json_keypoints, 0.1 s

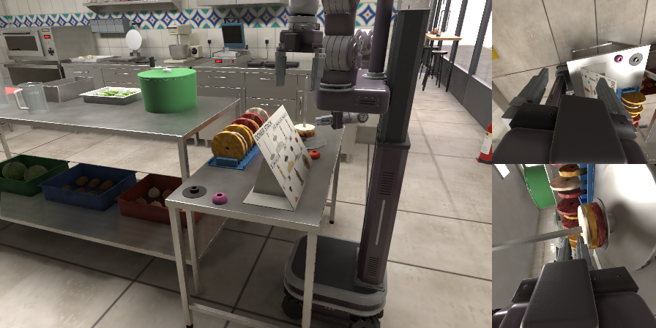R 184 -378 812, 93 37 -9, -8 -4 -100, 14. L 124 477 1169, 3 10 -99, 93 -36 -1, 94. Base. Camera -49 1300 1328, 33 -85 -41, -94 -35 -3
{"right": {"points": [72.6, -422.3, 822.6, 185.2, -377.7, 828.5, 182.4, -379.2, 794.8]}, "left": {"points": [121.1, 464.5, 1288.5, 177.2, 455.8, 1168.4, 71.0, 497.4, 1169.9]}, "base": [0.0, 0.0, 0.000]}

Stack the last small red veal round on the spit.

{"right": {"points": [85.7, -446.5, 879.7, 195.7, -396.0, 873.9, 190.9, -400.8, 840.7]}, "left": {"points": [121.0, 464.6, 1288.6, 176.9, 455.8, 1168.4, 70.8, 497.4, 1170.0]}, "base": [0.1, -0.1, 0.000]}
